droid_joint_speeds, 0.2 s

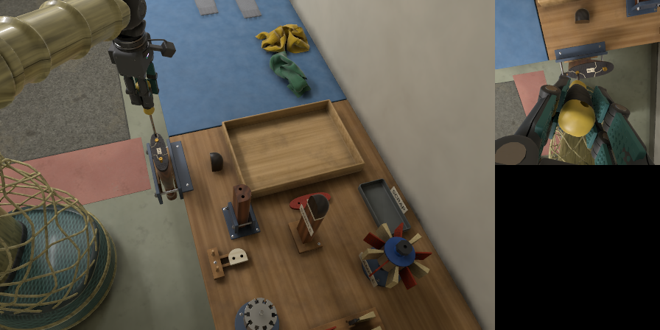R joints 133 17 62 108 128 69 84, 609 89 321, 0 0 -100, -17 -98 0, 31. Torso joints 643. Base. Camera 808 -522 983, 5 53 -85, 100 -2 5

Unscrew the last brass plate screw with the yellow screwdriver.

[0.29, -0.23, -0.42, 0.04, 0.29, -0.39, 1.90, 1.00, 0.000, 0.000, 0.000, 0.00]
